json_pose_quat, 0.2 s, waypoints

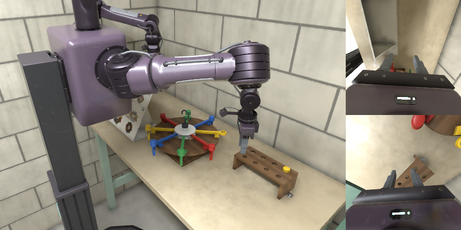R 495 -290 160, 0 0 -100, 65 76 0, 40. L 473 339 271, 0 0 -100, 100 0 0, 56. Base. Camera -182 -817 743, 49 73 -47, 83 -56 -1
{"right": {"position": [0.495, -0.290, 0.160], "rotation": [0.001, -0.347, -0.938, -0.002], "gripper": 0.040}, "left": {"position": [0.473, 0.339, 0.271], "rotation": [0.002, 0.708, 0.706, 0.000], "gripper": 0.056}, "base": [0.000, 0.000, 0.000]}

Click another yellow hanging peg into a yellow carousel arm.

{"right": {"position": [0.534, -0.334, 0.159], "rotation": [-0.001, -0.351, -0.936, 0.002]}}
